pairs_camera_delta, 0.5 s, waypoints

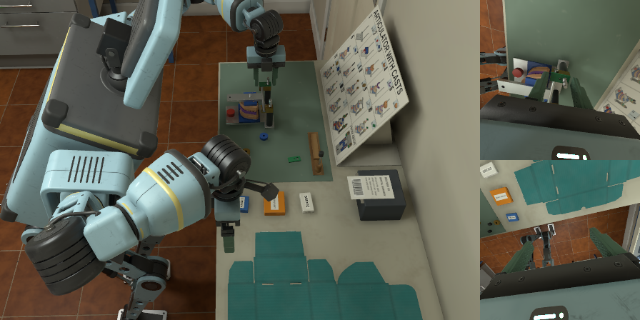R -23 131 1088, 1 63 78, 2 78 -63, 110. L 78 -244 1610, 2 63 78, 100 -4 1, 44. Base. Camera 1206, -1 -63 -78

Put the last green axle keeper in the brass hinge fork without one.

R: position x=+0 y=+0 z=+0 | L: position x=+27 y=+32 z=-80 rotation rx=+0.5 ry=+17.0 rz=+21.2 grip=-14 | base forward=+0 left=+0 turn_left=+0.0
